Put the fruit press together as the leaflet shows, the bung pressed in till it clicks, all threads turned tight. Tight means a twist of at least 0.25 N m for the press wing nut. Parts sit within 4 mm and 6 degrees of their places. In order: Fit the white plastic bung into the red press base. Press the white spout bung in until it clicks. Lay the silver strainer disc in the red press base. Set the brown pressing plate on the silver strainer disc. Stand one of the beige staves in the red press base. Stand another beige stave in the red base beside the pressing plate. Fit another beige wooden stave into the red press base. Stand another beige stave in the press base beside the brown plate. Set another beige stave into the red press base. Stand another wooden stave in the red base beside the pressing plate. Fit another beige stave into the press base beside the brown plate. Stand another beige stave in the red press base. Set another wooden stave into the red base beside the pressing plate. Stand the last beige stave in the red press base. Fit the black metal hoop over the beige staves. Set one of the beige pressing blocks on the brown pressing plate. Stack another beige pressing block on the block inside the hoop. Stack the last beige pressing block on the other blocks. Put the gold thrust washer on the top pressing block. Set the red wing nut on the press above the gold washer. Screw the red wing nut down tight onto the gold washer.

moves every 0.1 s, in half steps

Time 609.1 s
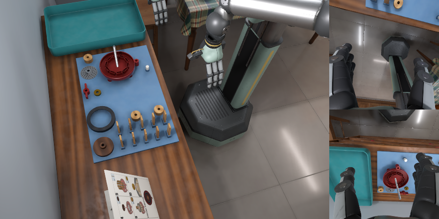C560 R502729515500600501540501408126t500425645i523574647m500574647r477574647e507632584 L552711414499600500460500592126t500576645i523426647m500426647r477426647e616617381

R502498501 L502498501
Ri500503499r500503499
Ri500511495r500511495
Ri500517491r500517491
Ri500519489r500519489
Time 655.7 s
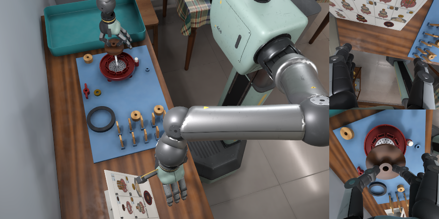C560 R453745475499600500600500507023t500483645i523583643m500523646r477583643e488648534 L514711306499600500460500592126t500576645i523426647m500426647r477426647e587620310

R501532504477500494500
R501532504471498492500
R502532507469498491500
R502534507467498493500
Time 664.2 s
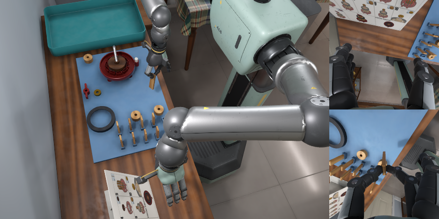C560 R500749437489599489567516573003t500489644i523579645m500510646r477579645e477644502 L514711306499600500460500592126t500576645i523426647m500426647r477426647e587620310

R456494585500464500500e535514636
R450494582499464502500e545514629
R447494579499464502500e553528625
R444494576502464501500
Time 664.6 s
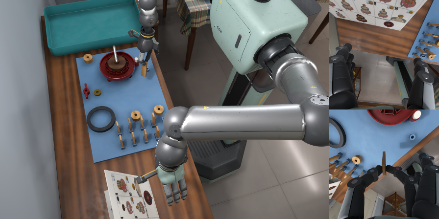C560 R490748454492599486545516588003t500489644i523578645m500510646r477578645e487648531 L514711306499600500460500592126t500576645i523426647m500426647r477426647e587620310

R440494575502462501500
R437494572501462502500
R433496571501462502500
R432494566500464500500
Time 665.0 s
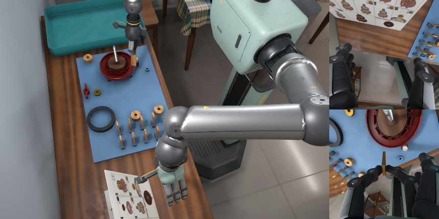C560 R476747470497599485519516597003t500489644i523578645m500510646r477578645e498654548 L514711307499600500460500592126t500576645i523426647m500426647r477426647e587620310

R429494563500464500500
R427494563502462501500
R429494563501462502500e501494498
R429496561501464502500e494490492
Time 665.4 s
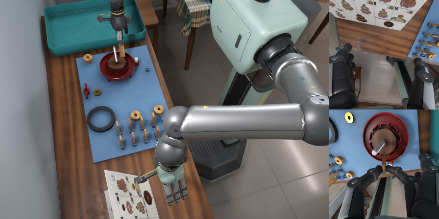C560 R460746483502599484493516598003t500489644i523578645m500510646r477578645e501655552 L514711307499600500460500592126t500576645i523426647m500426647r477426647e587620310

R432504558501466502500
R455528542502476501500
R478548521502486501500e483518487
R494536507
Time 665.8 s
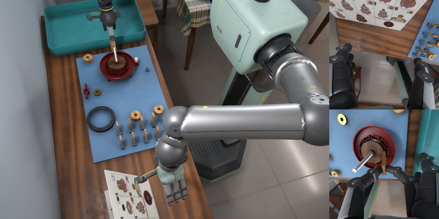C560 R449752492505599485475516595003t500489644i523578645m500510646r477578645e498656549 L514711307499600500460500592126t500576645i523426647m500426647r477426647e587620310

R501512502
hold
hold
hold
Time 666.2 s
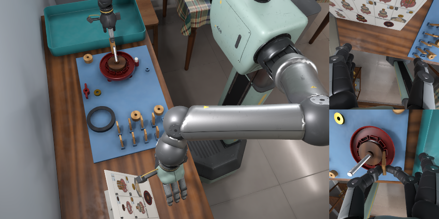C560 R449754492504599485474515595003t500489644i523578645m500510646r477578645e498657549 L514711307499600500460500592126t500576645i523426647m500426647r477426647e587620310

hold
R502512499500502500500
R504524501
R504522501500502500500e495516496
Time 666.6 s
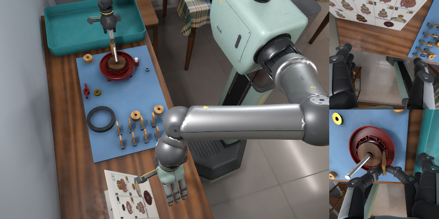C560 R449757492504599485475515596003t500489644i523578645m500510646r477578645e498658549 L514711307499600500460500592126t500576645i523426647m500426647r477426647e587620310

R504514501e498516501
R504512501
R502510499
R504506493
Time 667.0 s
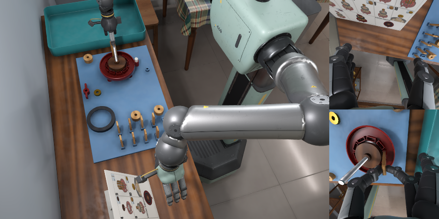C560 R449760492504599485476515596003t500489644i523578645m500510646r477578645e497661549 L514711307499600500460500592126t500576645i523426647m500426647r477426647e587619310

R505502489
R506502485
R508506486
R507514491
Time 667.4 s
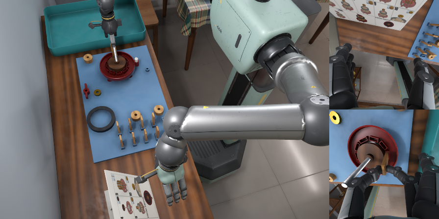C560 R450761490504599485476515596004t500489644i523578645m500510646r477578645e496661548 L514711307499600500460500592126t500576645i523426647m500426647r477426647e587619310

R503520497
R502512501
R502502501
hold
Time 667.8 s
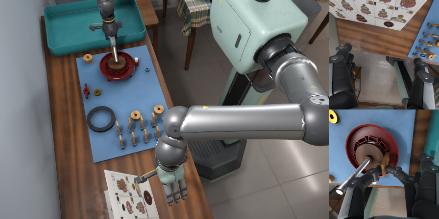C560 R450764489504599485476515596004t500488645i523578645m500509646r477578645e496662547 L514711307499600500460500592126t500576645i523426647m500426647r477426647e587619310

hold
Rt500504499m500494498
Rt500501500m500499500
Rt500499500m500501500
hold
R502500501t500499499m500501499
Rt500499500
Rt500497500m500503500
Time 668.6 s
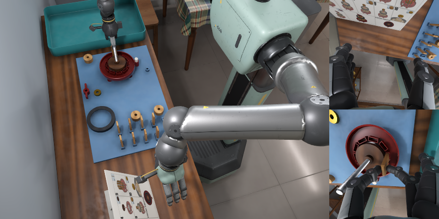C560 R450764489504599485476515596008t500486645i523578645m500512646r477578645e496662547 L514711307499600500460500592126t500576645i523426647m500426647r477426647e587620310

hold
R502486501t500498500i500505498r500505498
R502462501i500514492r500514492
R502436499i500517490r500517490
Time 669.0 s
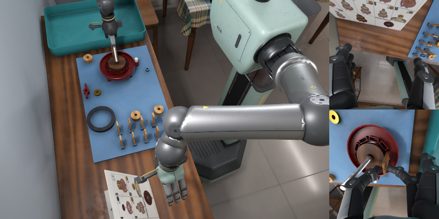C560 R450761490504599485476515596012t500484645i523583643m500514646r477583643e496661548 L514711307499600500460500592126t500576645i523426647m500426647r477426647e587619310

R502412499i500516489r500516489
R509408490500504500500i500511492r500511491
R519422468502514501500t500499500i500507494r500507494
R529450448504524499500i500504496m500501500r500505496e485474479
